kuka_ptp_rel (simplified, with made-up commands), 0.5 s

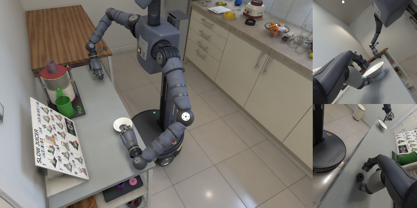R joints 69 79 -102 112 114 -46 -79, 355 -291 775, 0 0 -100, -1 100 0, 42, tips 15 18 125, 23 75 126, 7 76 125, -10 40 66, -21 39 60. L joints 6 57 -22 67 150 -98 -115, 364 340 803, 0 -81 -59, 0 59 -81, 30, tips 15 -24 124, 23 -69 126, 6 -69 125, -10 -40 66, -21 -39 60. Torso joints 656. Base. Camera 560 1033 1718, -34 -63 -69, -90 44 4

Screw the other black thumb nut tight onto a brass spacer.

R: PTP_REL {A1 -1.81, A2 -1.40, A3 -0.39, A4 -1.79, A5 0.32, A6 1.66, A7 -1.61}
R: GRIP(40.7)
R: SET_thumb({thumb_x -0.1, thumb_y 2.6, thumb_z 0.1})
R: SET_index({index_x 0.0, index_y -2.5, index_z 0.0})
R: SET_middle({middle_x -0.3, middle_y -2.4, middle_z -0.1})
L: PTP_REL {A1 0.05, A2 -0.03, A3 -0.02, A4 -0.05, A5 -0.02, A6 -0.02, A7 0.01}
L: GRIP(29.8)
